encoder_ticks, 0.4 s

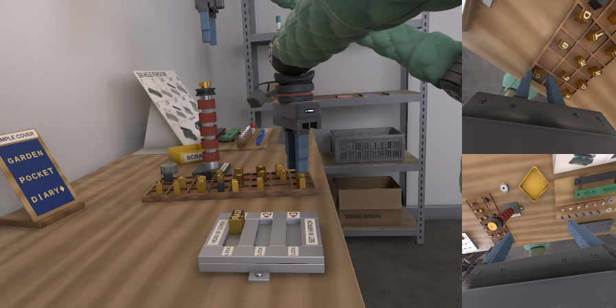R joints 129 42 -105 92 -62 100 -131, 766 -232 329, 0 0 -100, 0 -100 0, 110. L joints 113 46 -104 130 103 -82 -77, 568 126 56, 1 0 -100, 37 -93 0, 29. Torso joints 480. Camera 610 861 234, 11 -97 -20, -99 -10 -7
3512,2526,849,3097,1345,3186,556,110,3336,2576,862,3527,3223,1116,1169,29,480

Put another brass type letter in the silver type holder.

3512,2526,849,3097,1345,3186,556,110,3333,2577,860,3528,3218,1117,1169,29,480
